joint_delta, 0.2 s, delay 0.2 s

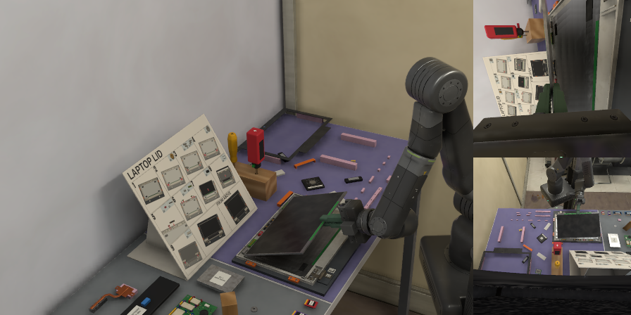R joints -115 34 121 71 -59 63, 94 409 92, 54 77 -35, -18 -30 -94, 4. Torso joints 428. Base. Camera -1283 527 1142, 85 7 -52, 4 -100 -7

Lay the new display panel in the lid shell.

R493508485539475479496 B500500500
